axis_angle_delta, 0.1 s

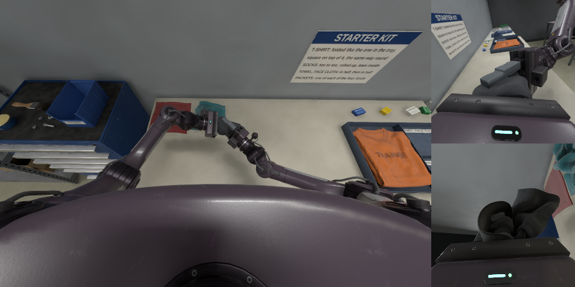R 501 -34 261, 69 70 18, 0 25 -97, 48. L 487 -76 252, 0 -97 -24, -97 5 -22, 11. Base. Head 0 63. Camera 119 -1 814, 45 0 -89, 0 -100 0

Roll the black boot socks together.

right position: 0.0 0.0 0.1; rotation: -0.83 0.53 0.17 0.1; gripper: 4.7
left position: -0.1 0.3 0.0; rotation: 0.40 -0.32 0.86 0.1; gripper: 1.2
base: 0.0 0.0 0.0
head: 0.1 0.0
